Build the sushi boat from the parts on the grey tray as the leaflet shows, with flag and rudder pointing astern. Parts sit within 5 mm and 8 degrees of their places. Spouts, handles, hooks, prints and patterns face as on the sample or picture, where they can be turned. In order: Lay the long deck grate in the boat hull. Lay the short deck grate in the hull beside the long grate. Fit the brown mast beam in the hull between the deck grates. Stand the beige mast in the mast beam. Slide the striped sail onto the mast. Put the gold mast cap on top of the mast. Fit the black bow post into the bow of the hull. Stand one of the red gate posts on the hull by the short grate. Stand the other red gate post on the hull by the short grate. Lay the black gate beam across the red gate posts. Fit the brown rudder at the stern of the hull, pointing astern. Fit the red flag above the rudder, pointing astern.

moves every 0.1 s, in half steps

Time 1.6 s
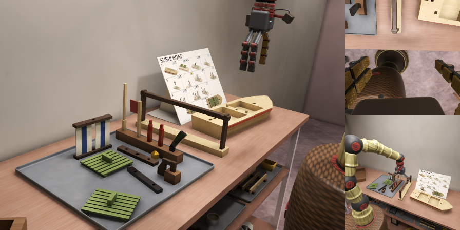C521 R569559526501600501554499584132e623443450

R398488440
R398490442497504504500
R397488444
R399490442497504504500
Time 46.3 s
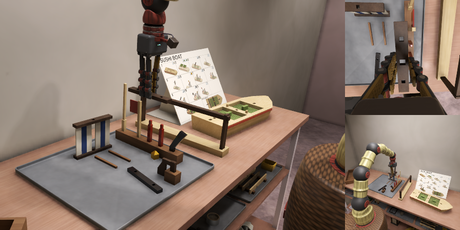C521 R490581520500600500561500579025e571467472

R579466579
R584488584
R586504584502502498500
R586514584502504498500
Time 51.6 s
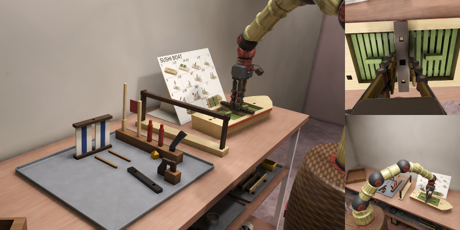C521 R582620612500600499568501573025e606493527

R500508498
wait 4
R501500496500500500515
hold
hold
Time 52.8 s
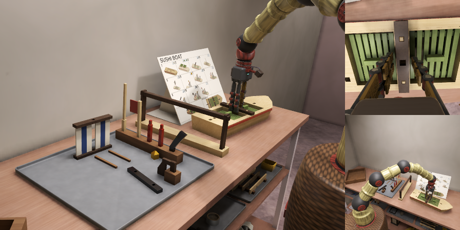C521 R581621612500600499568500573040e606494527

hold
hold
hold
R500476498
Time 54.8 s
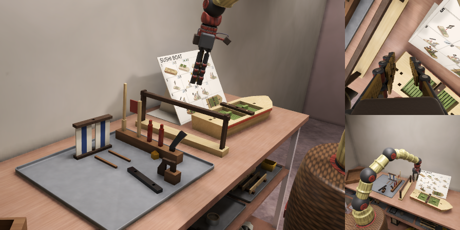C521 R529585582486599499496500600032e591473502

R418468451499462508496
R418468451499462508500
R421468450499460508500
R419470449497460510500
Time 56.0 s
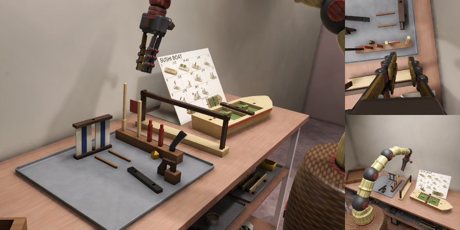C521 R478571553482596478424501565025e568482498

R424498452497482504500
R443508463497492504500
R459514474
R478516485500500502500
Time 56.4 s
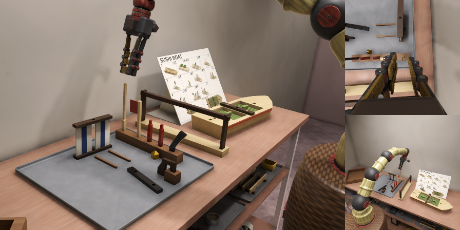C521 R466574547482595475421501561025e560489498

R491514493
R499508496
R502502498
hold
hold
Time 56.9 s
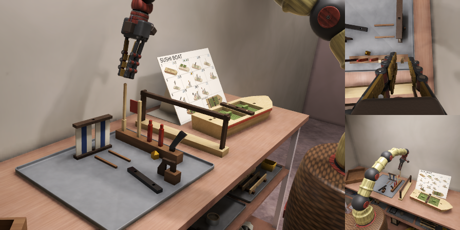C521 R465576546482595476421501561025e559490497

hold
hold
R504496499
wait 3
R502514498500498500500
R504530499500496500500
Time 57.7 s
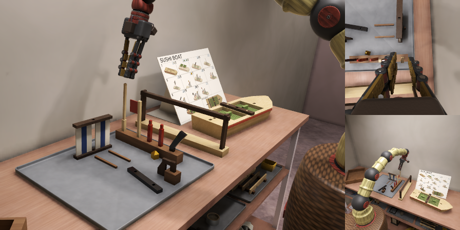C521 R466576546482595476421500561025e559490498

R504548499
R502548498
R503546496
R503534496500500502500
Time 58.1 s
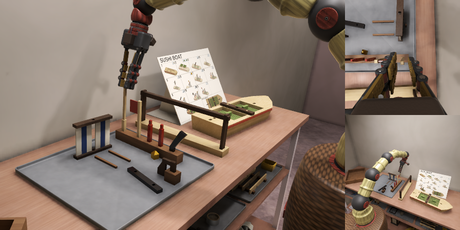C521 R466585546483595475420501559025e558493499

R502522498
R504514499
R502506498
hold
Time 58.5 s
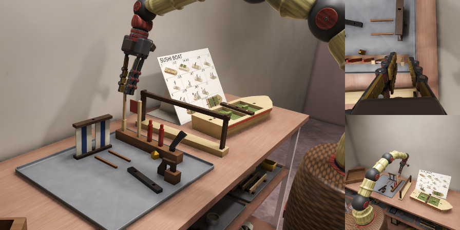C521 R466590546482595475420500559025e557495499

hold
R502496498500500500475
hold
hold
hold
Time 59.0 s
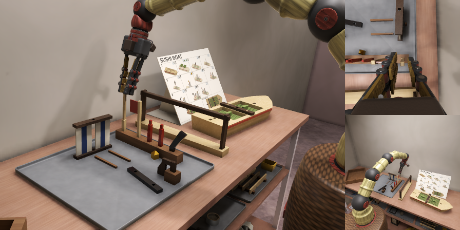C521 R466590546482595475420501559020e557495499

hold
hold
hold
hold
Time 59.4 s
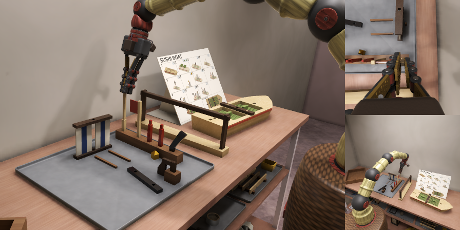C521 R466590546482595475420500559007e557495499

hold
hold
hold
hold
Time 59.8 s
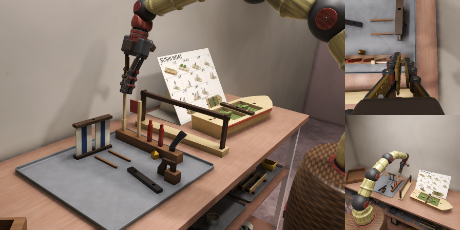C521 R466590546482595475420500559007e557495499

R502480498
R502464498
R502448498
R503452496
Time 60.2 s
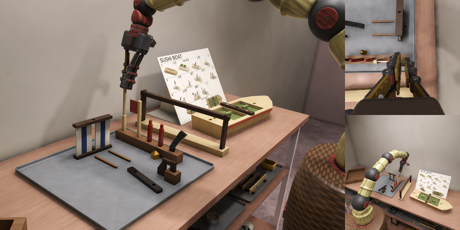C521 R466585547482595475420500559006e558493499

R503460496
R502472498
R502484498
hold
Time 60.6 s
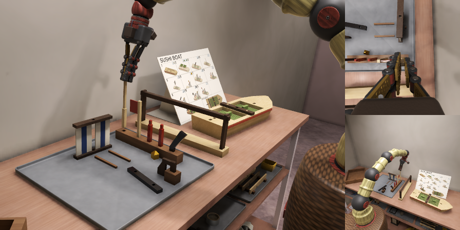C521 R466579546482595475420500559006e559491498

hold
R504476501
R505452505
R511420520500504500500
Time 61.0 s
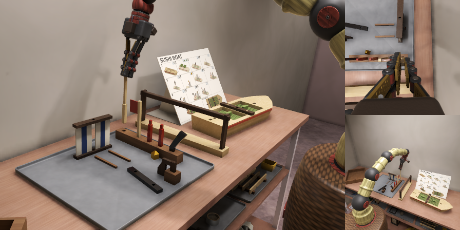C521 R466574547482595475420500560006e559490498

R519406535500508500500
R528402557500518500500
R538412570500528500500
R546426582500534500500
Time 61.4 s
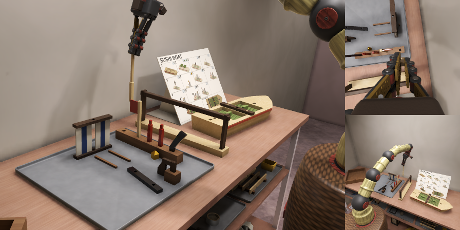C521 R472556559479595478429500571006e563488501

R551434589500538500500
R557444592500540500500
R561452590500540500500
R570460587500540500500
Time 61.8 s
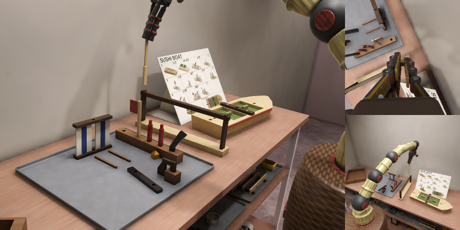C521 R481547576474595483448501585006e569488508

R574464584502540500500
R581468581502540500500
R588470576502540500500
R594478571500540500500
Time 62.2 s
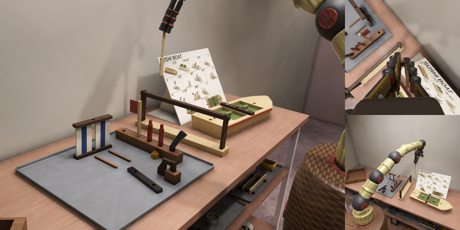C521 R499540595469595492477500597006e578485513

R597482565500540498500
R602484558500540498500
R606486550502540498500
R611490543502540500500
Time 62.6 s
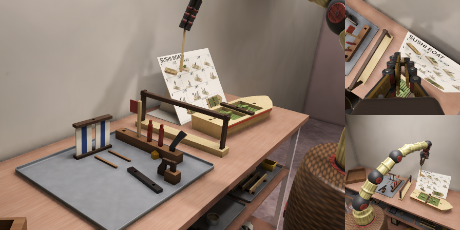C521 R519538608469595501504501600006e589479514

R616492536502540500500
R619498528500540498500
R618502520500540498500
R618510512500540498500
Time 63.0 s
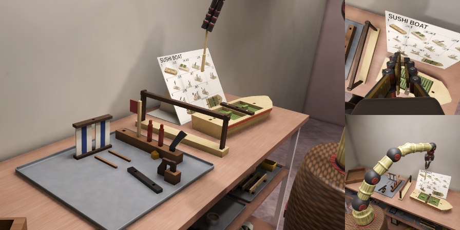C521 R540538613470595508529501596006e601470510

R618516506500540498500
R617524500500540498500
R614534495500538498500e540470476
R607548490500536498500
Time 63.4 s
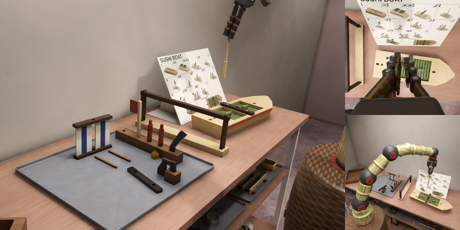C521 R566545614474595517556500583006e612463503

R599560489500532500500
R581578486500524500500
R561584487500514498500
R536576491
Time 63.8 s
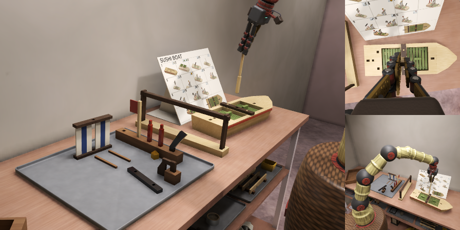C521 R581561612477595521568500574006e617461500

R517562494500502498500
R507544495
R503532494
R501518496
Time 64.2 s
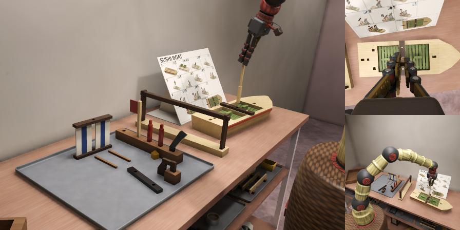C521 R582570612477595521568500573006e618463502

R501514496
hold
hold
hold
hold
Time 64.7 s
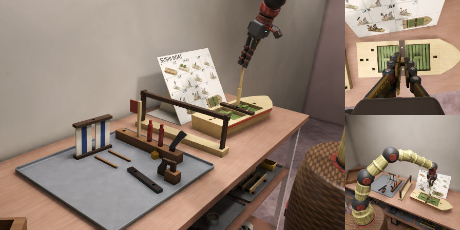C521 R582572612477595521568500573006e617464503

hold
hold
R499496496
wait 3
R501502496
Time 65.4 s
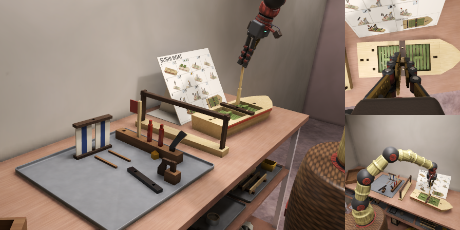C521 R582572612477595521568500573006e617463503

R501508496
R501510496
R501506496
R503504496
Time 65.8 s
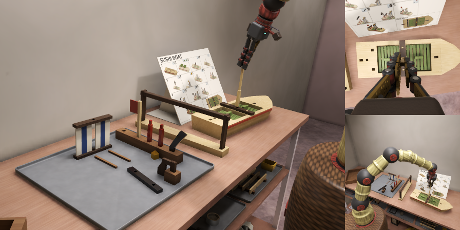C521 R582574612477595521568500573006e617464503

R503504496
R502504498
R501506496
hold
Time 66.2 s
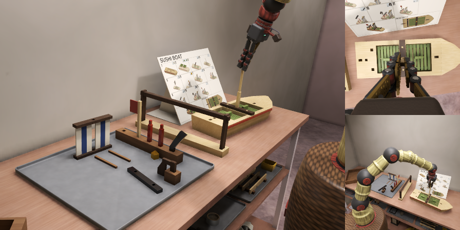C521 R582576612477595521568500573006e617465504

hold
hold
hold
hold
R500502498
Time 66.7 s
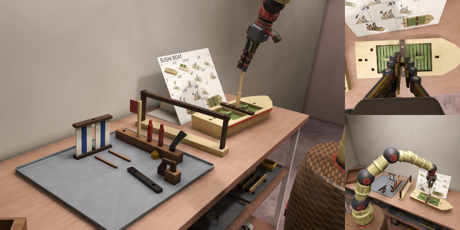C521 R582576612477595521568500573006e617465504

R500508498
R502510498
R503510496
R503508496
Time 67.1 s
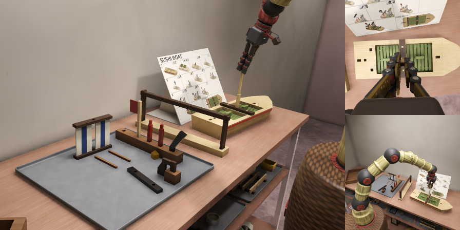C521 R582579612477595521568500573006e617466505

R501510496500500500500
R501512496498500500500
R500514498
hold
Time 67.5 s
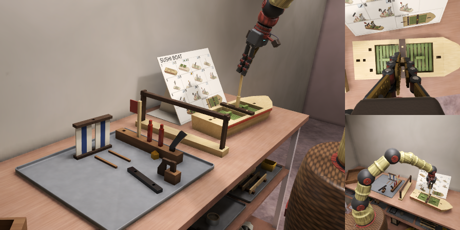C521 R582581612477595521568500573006e617466506

hold
hold
R501510494
R501518494
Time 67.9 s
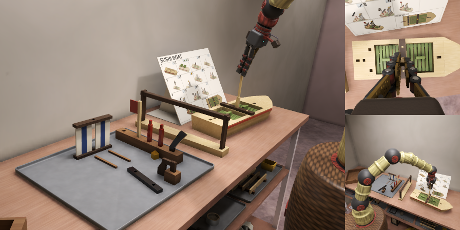C521 R582582612477595521568500573006e617467506

R501522494
R501522496
R501520496
R501516496
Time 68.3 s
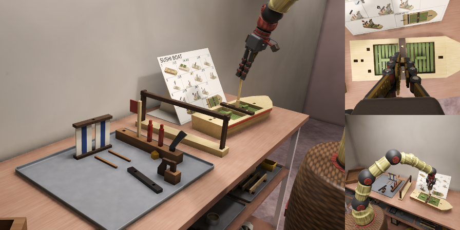C521 R582585612477595521568500573006e616468507

R501510494
hold
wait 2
R501504496
R501500496500500500500
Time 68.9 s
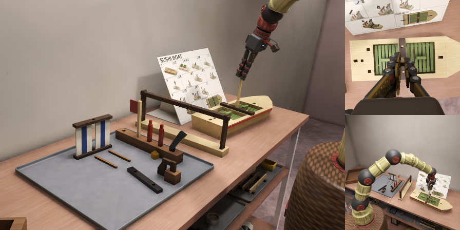C521 R582585612477595521568500573006e616468508

R501498496
R501496496
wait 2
R501496496500500500516
hold
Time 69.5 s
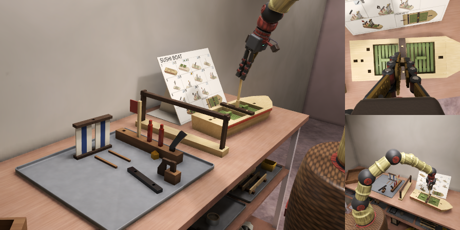C521 R582585612477595521568500573006e616468507

hold
hold
hold
hold
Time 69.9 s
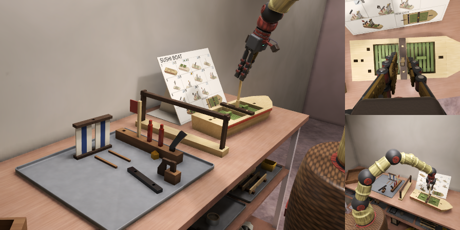C521 R582585612477595520568501573023e616468507

hold
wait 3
R500476498
R500454498
R500432498
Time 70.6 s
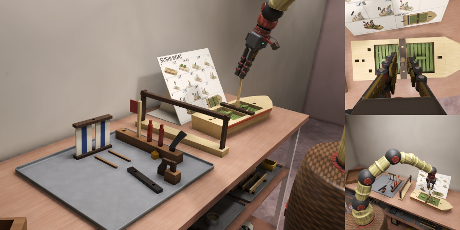C521 R582582612477595521568500573023e617467506

R497426491
R482432483
R462450470500498500500
R434468454500492500500
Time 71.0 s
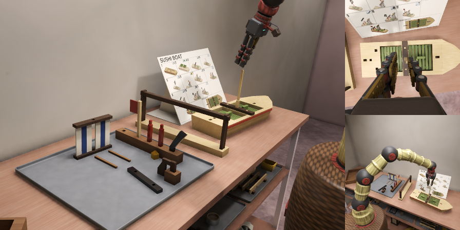C521 R578570609477595521568500573023e616462500

R414478442498482498500
R405488433496472497500
R403496431497466495503
R403502431497462495500
